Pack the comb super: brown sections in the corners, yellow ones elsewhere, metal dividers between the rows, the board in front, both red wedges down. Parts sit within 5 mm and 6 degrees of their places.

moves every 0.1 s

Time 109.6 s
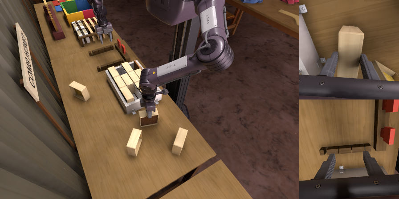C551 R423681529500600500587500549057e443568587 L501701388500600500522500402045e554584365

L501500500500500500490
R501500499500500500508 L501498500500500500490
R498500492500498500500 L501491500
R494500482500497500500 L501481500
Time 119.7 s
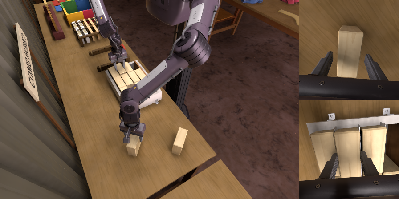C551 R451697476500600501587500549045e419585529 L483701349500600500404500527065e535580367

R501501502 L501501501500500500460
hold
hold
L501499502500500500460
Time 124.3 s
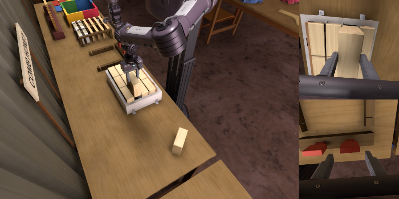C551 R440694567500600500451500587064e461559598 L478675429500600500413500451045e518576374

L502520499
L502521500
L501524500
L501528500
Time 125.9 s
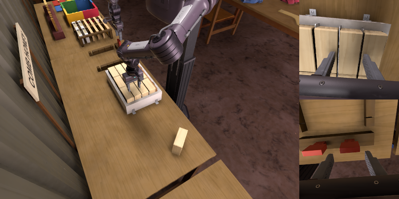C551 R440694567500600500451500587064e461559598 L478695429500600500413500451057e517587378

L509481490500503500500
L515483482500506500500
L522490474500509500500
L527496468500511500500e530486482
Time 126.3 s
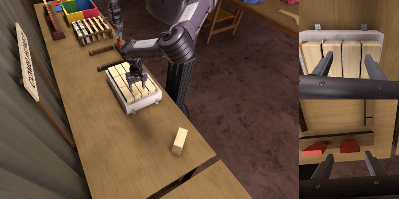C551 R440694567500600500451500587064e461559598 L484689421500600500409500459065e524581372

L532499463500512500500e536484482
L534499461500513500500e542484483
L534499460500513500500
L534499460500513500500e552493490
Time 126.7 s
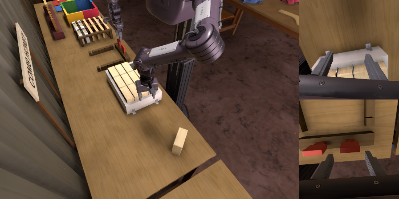C551 R440694567500600500451500587064e460559598 L500688402500600500402500480065e543574364

L535499460500514500500e558499495
L535499459500514500500e555498500
L535499459500514500500e550493503
L534499459500514500500e544492506
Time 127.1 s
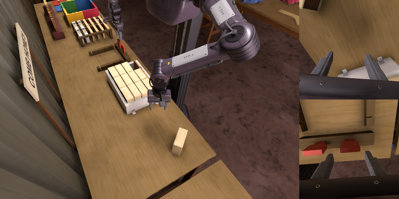C551 R440694567500600500451500587064e461559598 L515688384500600500400500501065e568572364

L534499459500514500500e542494509
L534499460500514500500
L534499460499514500500
L533499461499513500500
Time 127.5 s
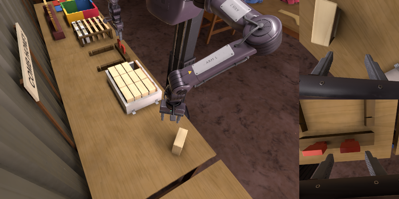C551 R440694567500600500451500587064e460559598 L528688368500600500402500520065e585569368

L531499464500512500500
L526501469500510500500
L520508476500508500500
L515516483500506500500
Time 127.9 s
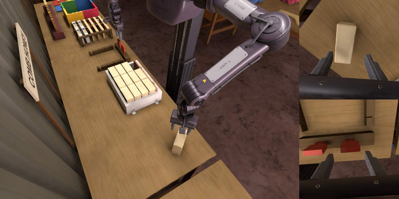C551 R440694567500600500451500587064e460559598 L540690353500600500407500536065e591568371

L509518491500504500500
L503515497
L501508500
L501502501
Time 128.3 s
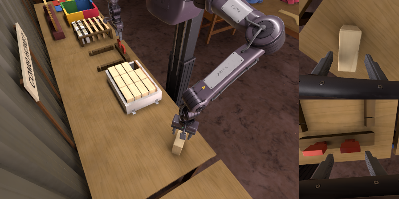C551 R440694566500600500451500587064e460559598 L542696351500600500408500538065e588570370

hold
hold
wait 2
L500499501
L499499501
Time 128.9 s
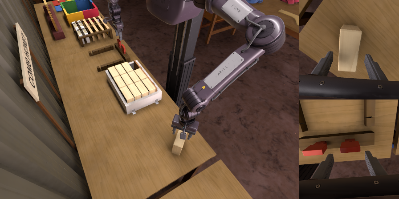C551 R440694567500600500451500587064e460559598 L542696351500600500407500538065e588570370

hold
hold
L501500501
hold
L502503501
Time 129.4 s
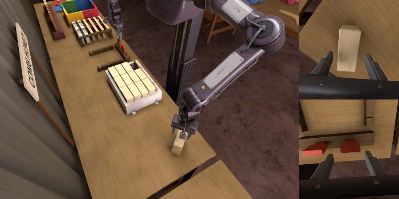C551 R440694567500600500451500587064e460559598 L541696351500600500407500538065e588570370

L502509500
L502512500500501500500
L502513501
L501509500
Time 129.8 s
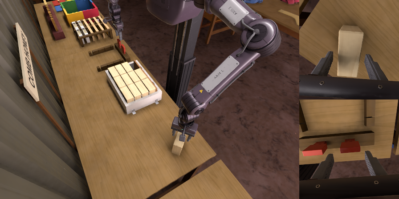C551 R440694567500600500451500587064e460559598 L542701351500600500408500539065e585572369

L501504501
hold
hold
L501499500499500500460
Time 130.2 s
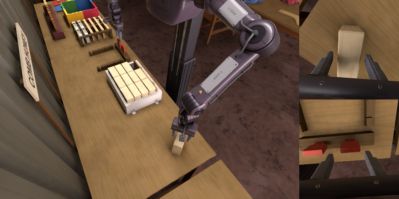C551 R440694567500600500451500587064e460559598 L542702351500600500408500539065e584572368

L500499500499500500460
L500499500500500500460
hold
L501499501500500500460
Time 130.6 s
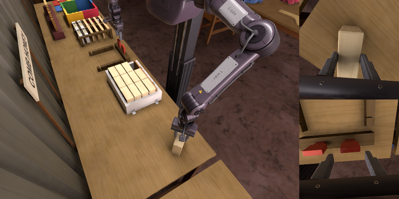C551 R440694567500600500451500587064e460559598 L542702351500600500408500539045e584572368

L501500501500500500460
L501500501500500500490
L501500501500500501490
L501495500500500501490
L500486500500500500500
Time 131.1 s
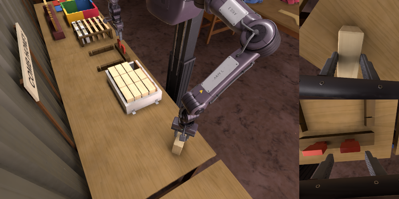C551 R440694567500600500451500587064e460559598 L542701351500600500408500539045e585572369

L500474500
L501462501
L500453503
L499450506500499500500
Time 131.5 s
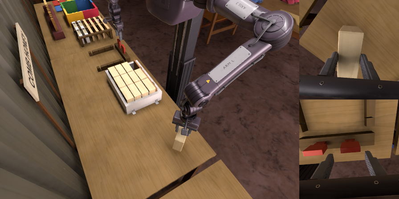C551 R440694566500600500451500587064e460559598 L542688351500600499408500539045e595567373

L495452513500497500500
L490457522501496500500
R500500500 L485467532501494499500
L480479540500492499500
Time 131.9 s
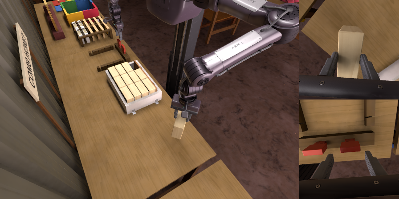C551 R440694567500600500451500587064e460559598 L538667361500600500406500533045e602565377

L478490545500492500500
L478497547501492500500
L478501547501491500500
L477502546500491501500
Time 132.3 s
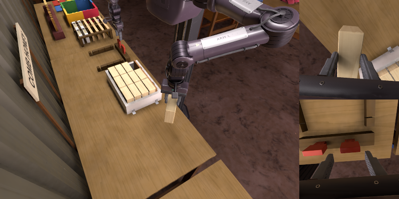C551 R440694567500600500451500587064e460559598 L527664381500600500402501520045e594566373

L478502547500491501500e462504482
L478501547500491500500
L478500546500491500500
L478502547501491500500
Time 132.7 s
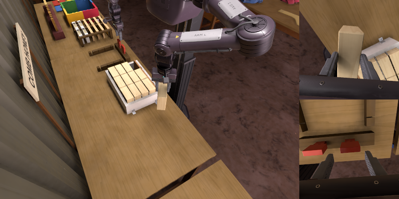C551 R440694567500600500451500587064e460559598 L517665401500600499400500507045e574569365

L478502546501491500500
L478501546500491500500e433511497
L478501547500491501500e427506506
L478501547501491501500e425496514
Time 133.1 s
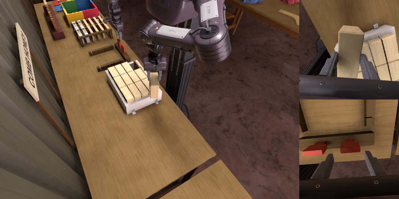C551 R440694567500600500451500587064e460559598 L507666422500600499400500493045e544573364

L478501546501491500500e425492523
L478501546500491500500e428491530
L479501546500491500500e437496536
L479501546500491500500e445497539
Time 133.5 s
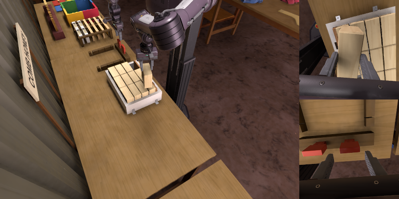C551 R440695567500600500451500587064e461559598 L496667442500600499402500480045e513570377

L480501546501491500500e454500542
L479501546501491501500e460498543
L479501546501491501500e464495547
L478501546500492500500
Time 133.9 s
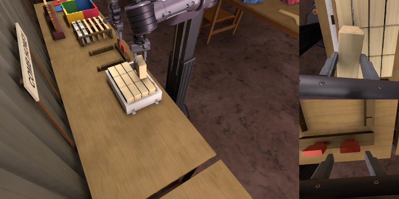C551 R440694567500600500451500587064e461559598 L486668463500600500406500466045e494569397

L478501545500492500500
L480501543500492501500
L483500537501493501500
L487500529501494500500
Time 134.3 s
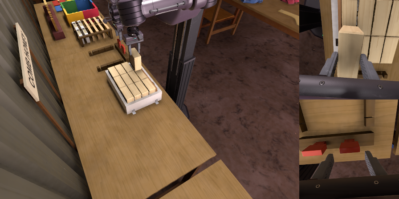C551 R440695567500600500451500587064e461559598 L478668480500600499410500457045e486573414

L492502519500496500500
L496506511500498501500
L499506505
L500502502
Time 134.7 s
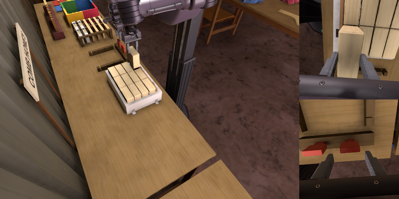C551 R440694567500600500451500587064e461559598 L474671488500600500412500452045e484575421

hold
hold
hold
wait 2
L502500498
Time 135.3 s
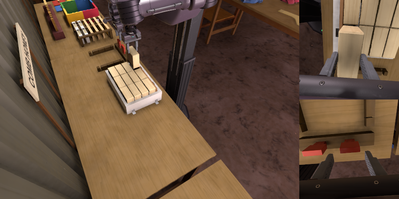C551 R440694567500600500451500587064e461559598 L474671489500600500412500452045e484575421

L503500498
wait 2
L501499500
L501500500
L501505500
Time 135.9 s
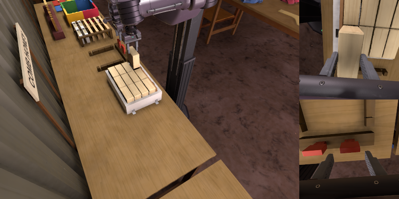C551 R440694567500600500451500587064e461559598 L474671488500600500412500452045e484576421

L501512500
L501516499
L501518499
L501519500
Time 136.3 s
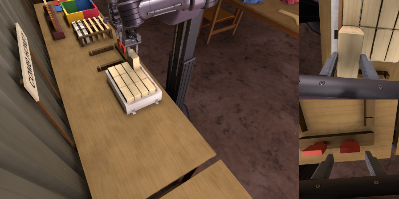C551 R440694567500600500451500587064e461559598 L474678488500600500412500452045e485579422

R501500500 L501520500
R501506501 L502524500e506524504
R500513502 L502528500e511534501
R501517501 L502526499500499500500e510529502
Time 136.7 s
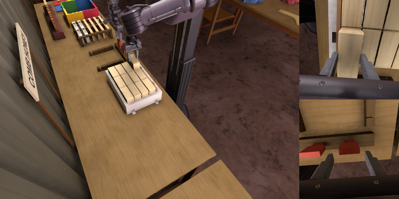C551 R439698567500600500451500587064e458560597 L474689488500600500412500452045e487589423

R501518500 L501521499e507520503
R501516500e482509490 L501516500e506515503
R502513500 L501511500e505512503
R503507500 L502505500e503507502
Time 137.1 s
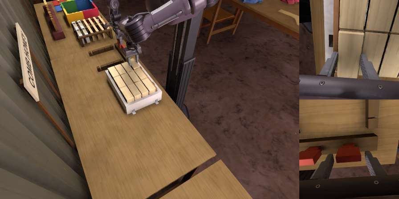C551 R440705567500600500451500587064e451565593 L473697488500600499413500451045e490597423

L502501499
hold
R502499500500500500460 L501499500500500500512
R501499499500500500460 L501499500
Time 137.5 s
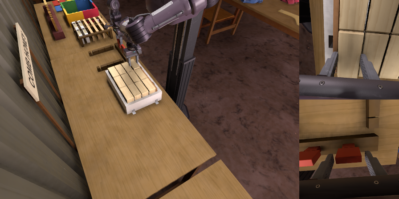C551 R440706567500600500451500587064e451565592 L474697488500600499413500451045e491597423

R501499499500500500460
R501499500
R501499500500500500460
R501499500500500500490
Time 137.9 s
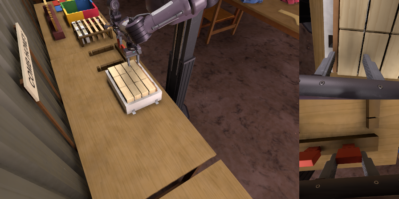C551 R439706567500600500451500587046e451565592 L474697488500600499413500451057e491597423

R501498500500500500490 L502498499
R501491500500500501490 L502491499
R501480500 L502483497
R501467500500500500500 L505481488
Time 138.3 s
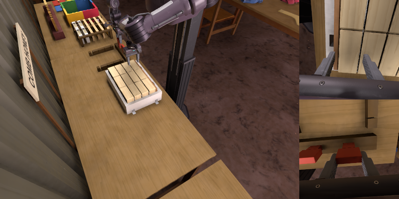C551 R439703567500600500451500587046e454562595 L474695488500600500413500451057e490596422

R502457499 L508482479
R503452495 L511488470
R505451490 L514494463
R507456480 L515496456
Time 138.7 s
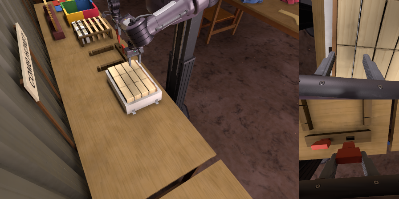C551 R440681565500600500451500587046e469551600 L478688475500600500413500451057e493592408

R510463469 L516496453e517487460
R512475460 L516496452e520484460
R513487454 L516496452
R514496451 L516497453
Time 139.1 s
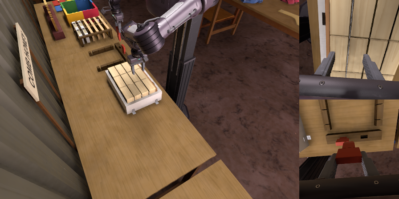C551 R445670549500600500451500587046e469551600 L485686454500600500413500451057e503586389

R515501451 L516497453
R515502451 L516496452
R515502451 L517496452e538481468
R517501451 L517496451e539480473
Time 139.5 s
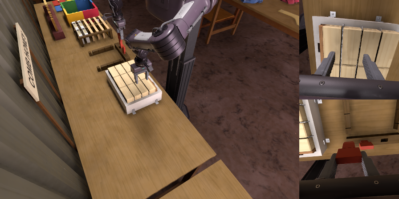C551 R450671530500600500451500587046e449564592 L490685435500600500413500451057e519579374

R520502452 L517496452
R525502456 L517496452
R531502460e463536443 L517496452
R538502464e467533436 L516496453
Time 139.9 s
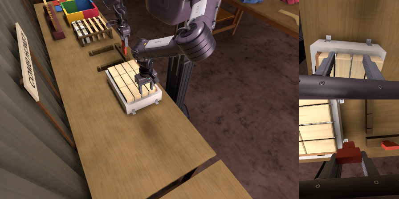C551 R461672507500600500451500587046e431580571 L498683411500600500413500451057e539572365

R541502468e472527427 L517496452e548494492
R543502473e477518420 L517496452
R541502477e485509417 L517496453
R534501482e494503428 L514496458
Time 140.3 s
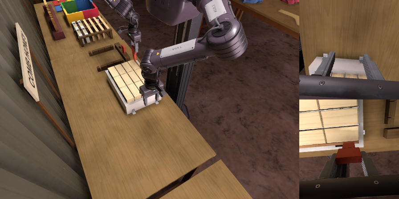C551 R477673495500600500451500587046e421589536 L504682392500600500413500451057e559569363

R526501488e501500445 L512497464e527501503
R517504494e503500467 L508497475
R509507498e503500484 L506498485
R503505501e502499494 L502498494
